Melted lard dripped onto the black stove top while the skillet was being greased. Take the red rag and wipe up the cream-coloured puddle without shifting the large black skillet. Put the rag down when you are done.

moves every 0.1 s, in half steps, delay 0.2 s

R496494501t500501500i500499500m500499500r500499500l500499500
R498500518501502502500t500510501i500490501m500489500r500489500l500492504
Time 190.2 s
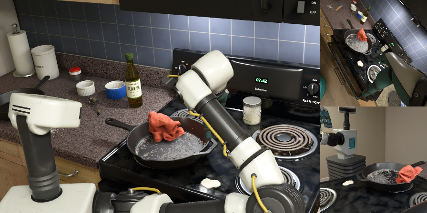C527 R517643491500600500504500600096t515488623i521606624m504606625r487607622l472604602e541645409

R504508543503504503500t500511503i500493502m500495500r500492500l500495503
R508516571506508506500t500507501i500494501m500496500r500496500l500499501
R509522592510510509500t500504501m500499500r500497500l500498501e541574623
R506526602510510511500t500515501i500492501m500495500e525556597
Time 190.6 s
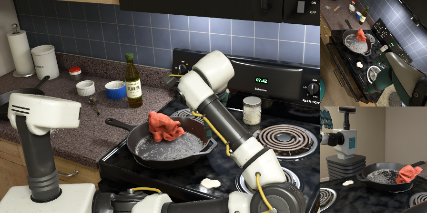C527 R518645496498600502506498600087t515497625i521598626m504599625r487598622l472599605e544647414

R502528603513512512500t500499500i500501500m500499500r500498500e516552588
R501528601515512512500t500510500i500495500m500496500e508576607
R499528602515512512500t500493498i500502499m500499500e496604635
R501530606515514512500t500503500i500499500m500497500e477612641
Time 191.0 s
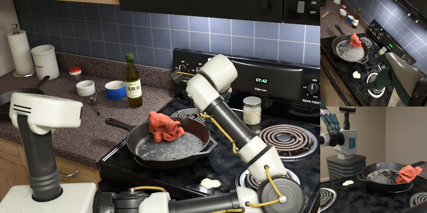C527 R520651517490599510515492599077t515504626i521594627m504597625r488596622l472597606e550659434

R501530606515514512500t500492499i500503499m500501500e460606630
R499532600515514512500t500495499m500501500e446596618
R497530594515516512500m500501500e435586605
R495528589512516511500i500501500e424574598
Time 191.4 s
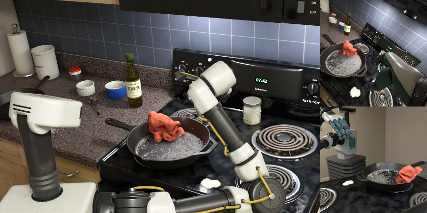C527 R521658538482596521525484595077t515502625i521594626m504595625r488596622l472597606e546681463

R492526585510516509500
R488526582509518507500
R485524579506520506500
R479522575504520505500
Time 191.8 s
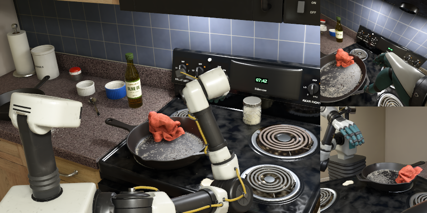C527 R520665557476592531537479591082t515498624i521595626m504596625r488596622l472597606e530697485

R474522571501522504500
R469522564499524503500
R464520561496524501500
R460520556492526501500
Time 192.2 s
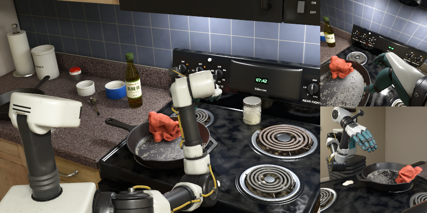C527 R515670573477590536551480584082t515498624i521595626m504596625r488596622l472597606e509704501

R455522554489528499500
R450524551487530498500
R446526551485532499500
R442524548484534497500
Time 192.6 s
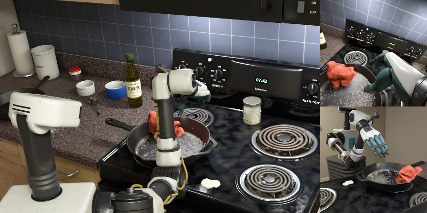C527 R507676585482592534566486574082t515498624i521595626m504596625r488596622l472597606e487703511

R439526544485534494500
R437528545487534494500
R435530546489532493500
R440528540493528492500
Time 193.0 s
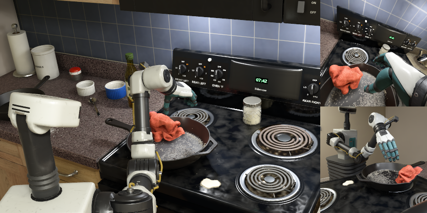C527 R496682595491596526581492558082t515498624i521595626m504596625r488596622l472597606e468698516

R447522531495524493500
R462514519498516494500
hold
hold
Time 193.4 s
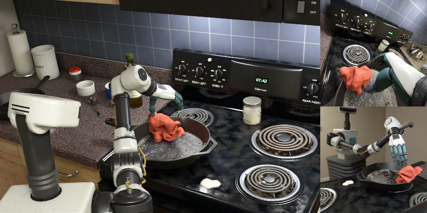C527 R484688603501598522591490541082t515498624i521595626m504596625r488596622l472597606e455690517

hold
hold
hold
hold
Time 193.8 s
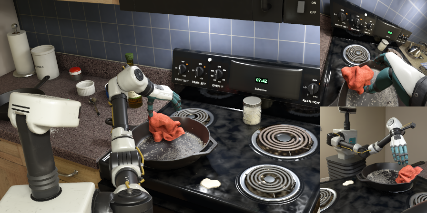C527 R484688603501598522591490541082t515498624i521595626m504596625r488596622l472597606e455690517

R497496497
R497494497
hold
R497494497
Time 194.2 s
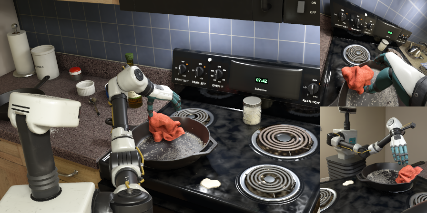C527 R484688603501598522591490541082t515498624i521595626m504596625r488596622l472597606e455690517

hold
R497496497
R497498499500502500500t500503500i500497500m500497500r500497500
R498512501496506499500t500505501i500498500m500499500l501497501
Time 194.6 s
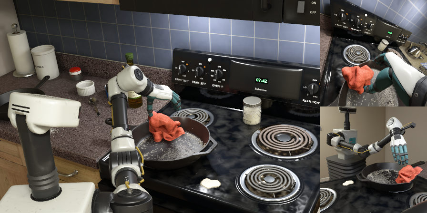C527 R484688603501598522591490541082t515498624i521595626m504596625r488596622l472597606e455690517

R498530507492512501500t500502500i500498500m500497500l501500500
R498550513488520502500t500505500i500498500m500499500l500498501
R500562517486524503500t500499500i500499500
R498562513486520503500m500499500l500498501
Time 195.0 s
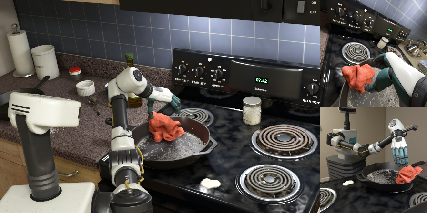C527 R484693604501598518593492536076t515502625i521593626m504593625r488593622l473596606e455689517

R499552509491516503500
R499542504494510502500
R499536503496506501500t500503500i500496500m500495500r500496500l500496501
R497534499r500495500l500496502
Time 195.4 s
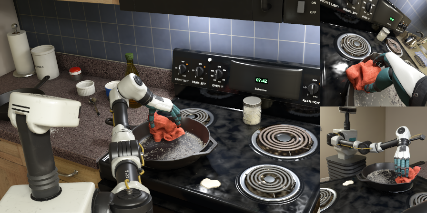C527 R484705607501600509597497523076t515501625i521592626m504592625r488593622l472594607e456682519

R497530497500502500500i500496500m500495500r500495500l500496501
R499518496t500503500i500496500m500495500r500495500l500493501
Rt500503500i500496500m500495500r500495500
Ri500496500m500495500r500495500l500495500
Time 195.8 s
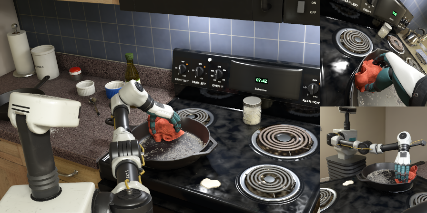C527 R484712607501600508598497521068t515504625i521588626m504587625r488588622l472589609e456682519

Rt500503500i500495500m500495500r500495500l500496500
Rt500503500i500495500m500495500r500495500l500496500
Rt500503500i500495500m500495500r500495500l500496500
Rt500504500i500495500m500495500r500495500l500496500
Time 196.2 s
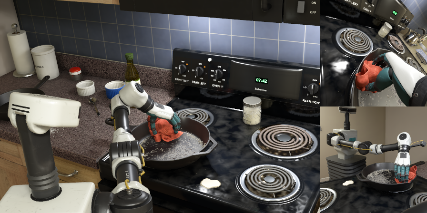C527 R484713607501600508598497521059t515507625i521582626m504581625r488582622l472582609e456683519

Ri500495500m500495500r500495500l500496500
Rt500504500i500495500m500495500r500495500l500496500
Rt500505500i500494500m500495500r500495500l500496500
Rt500505500i500495500m500495500r500495500l500495500
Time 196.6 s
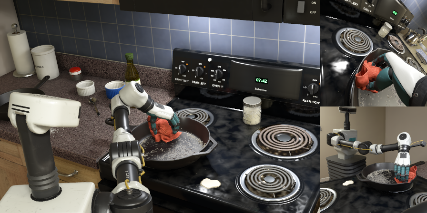C527 R484713607501600508598497521049t515511625i521576626m504574625r488576622l472576609e456683519

R497498497t500505500i500494500m500495500r500495500l500495500
Rt500506500i500494500m500495500r500495500l500495500
Rt500506500i500494500m500495500r500495500l500495500
Rt500506500i500494500m500495500r500495500l500495500
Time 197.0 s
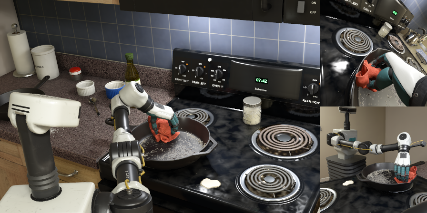C527 R484713607501600508598497521037t515516625i521569626m504568626r488569622l472570609e456682519

Rt500507500i500494500m500495500r500494500l500495500
R499496496t500507500i500494500m500494500r500494500l500494500
Rt500507500i500494500m500494500r500494500l500494500
Rt500507500i500493500m500494500r500494500l500494500
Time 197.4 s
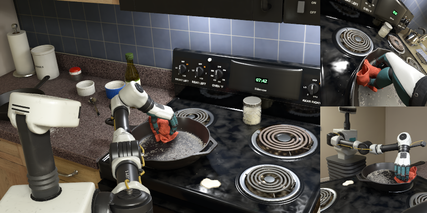C527 R484713607501600508598497521024t515523625i521562626m504562626r488563622l472564609e456682519

Rt500507499i500493499m500494499r500494500l500494500
Rt500508499i500493499m500494499r500494500l500494500
Rt500508499i500493499m500494499r500494500l501494500
Rm500494499r500494499l501494500
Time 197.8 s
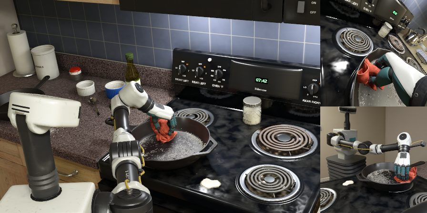C527 R484713607501600508598497521010t515530625i521554626m504556626r488555622l472556610e456682519

Rt500503499i500494498m500494499r500494499
Rm500494499
Rt501508498i500497499m500498499
R498498494t501515496i499495498m500498498
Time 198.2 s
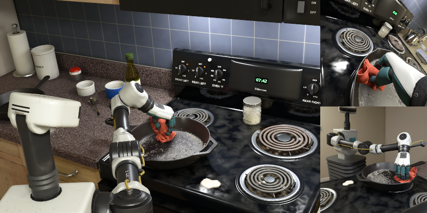C527 R484713607501600508598497521006t515530625i521550625m504551626r487549622l473550610e456682519

Rt502521494i499491497m500497497
Rt502521493i499490496
Rt502520494
Rm501495498
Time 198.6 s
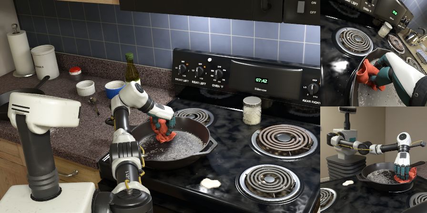C527 R484713607501600508598497521004t515533625i522551626m503552625r487548622l473549610e456683519

hold
R499494496
R499476496
R499450496
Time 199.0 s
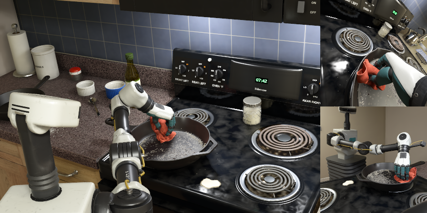C527 R484713607501600508598497521003t515533625i522551626m504553626r487548622l473549610e456683519

R499418490499496496500
R499398479497494491500
R499392466497490484500
R500398458495488480500
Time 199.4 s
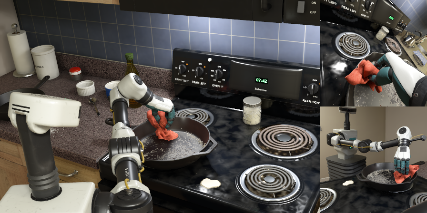C527 R485702606503600507597496522003t515533625i522551626m504553626r487548622l473549610e456679519

R501418460496488482500
R502438468497492484500
R500466481497496491500
R499484492
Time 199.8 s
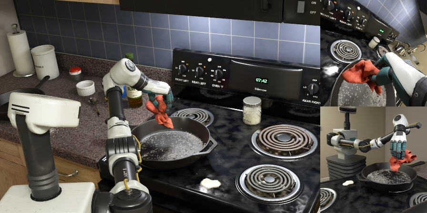C527 R485683599514599505594485530003t515533625i522551626m504553626r487548622l473549610e454679519

hold
hold
R497496497
hold
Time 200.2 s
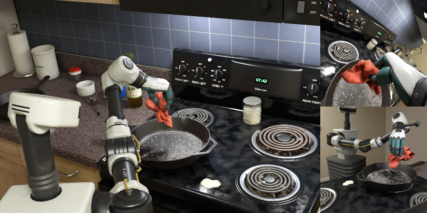C527 R486681597517599504593483531003t515534625i522551626m504553626r487548622l473549610e453679519

hold
R497496499
R496496499
hold
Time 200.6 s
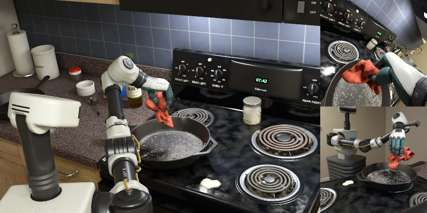C527 R486680597517599504593483531003t515534625i522551626m504553626r487548622l473549610e453679519

R497496497
hold
hold
hold
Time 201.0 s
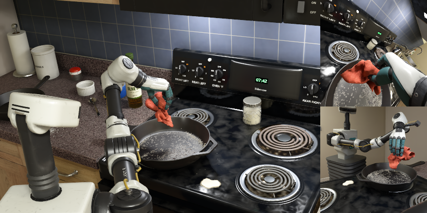C527 R485680598517599504593483531003t515534625i522551626m504553626r487548622l473549610e453678519

hold
hold
hold
hold
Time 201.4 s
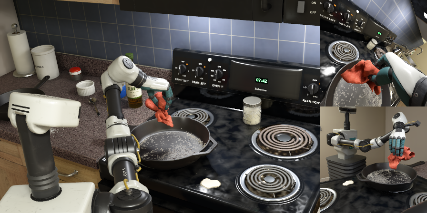C527 R485680598517599504593483531003t515534625i522551626m504553626r487548622l473549610e453678519

hold
hold
hold
hold
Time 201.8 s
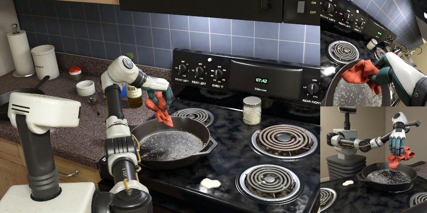C527 R485680598517599504593483531003t515534625i522551626m504553626r487548622l473549610e453678519

hold
hold
hold
hold
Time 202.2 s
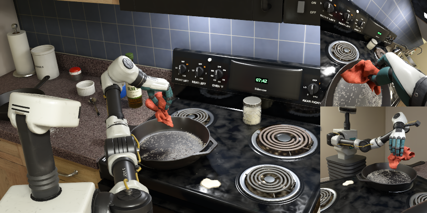C527 R485680598517599504593483531003t515534625i522551626m504553626r487548622l473549610e453678519

hold
hold
hold
hold
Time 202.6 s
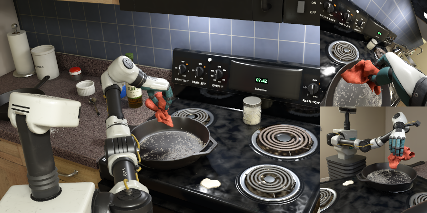C527 R485680598517599504593483531003t515534625i522551626m504553626r487548622l473549610e453678519

hold
hold
hold
hold
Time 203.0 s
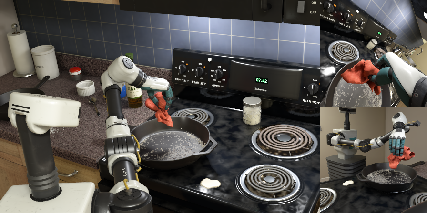C527 R485680598517599504593483531003t515534625i522551626m504553626r487548622l473549610e453678519

hold
hold
hold
hold
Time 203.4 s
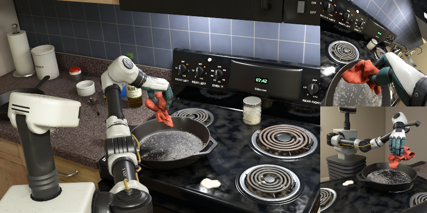C527 R485680598517599504593483531003t515534625i522551626m504553626r487548622l473549610e453678519

hold
hold
hold
hold
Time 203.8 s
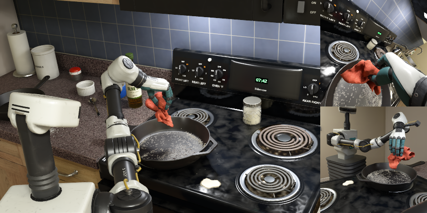C527 R485680598517599504593483531003t515534625i522551626m504553626r487548622l473549610e453678519

hold
hold
hold
hold
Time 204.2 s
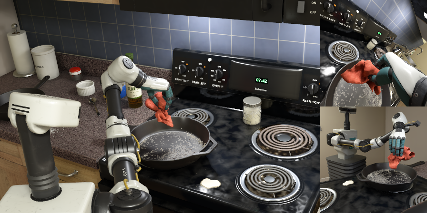C527 R485680598517599504593483531003t515534625i522551626m504553626r487548622l473549610e453678519

hold
R510496475501498496500
R525496449504496492500
R537498424505496490500
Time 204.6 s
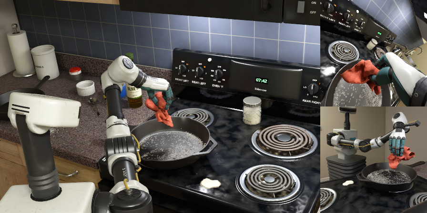C527 R486680597517598504593483531003t515534625i522551626m504553626r487548622l473549610e453678519

R544496406504496486500
R549496398503496484500
R552498393503496484500
R554498392505496483500
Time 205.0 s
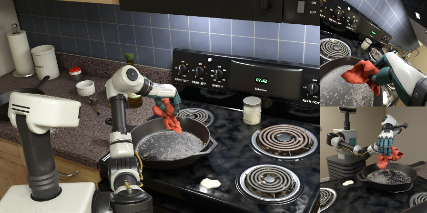C527 R494680582524597508591474534003t516534625i522551626m504553626r487548622l473549610e453694516

R554498392505496483500
R554496394505496483500
R554496394503496484500
R553502397504496486500
